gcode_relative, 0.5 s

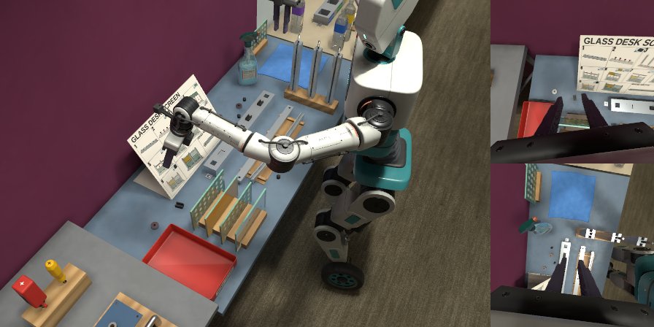R 440 -291 1119, 0 0 -100, -97 26 0, 28. L 676 376 1010, 34 -2 -94, -5 -100 0, 47. Base. Camera 192 1218 2108, 16 -62 -77, -97 -25 -1

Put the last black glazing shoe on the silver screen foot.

T2 G91 G1 X0.8 Y-0.5 Z-110.0 A0.0 B0.0 C-0.4 S42.4
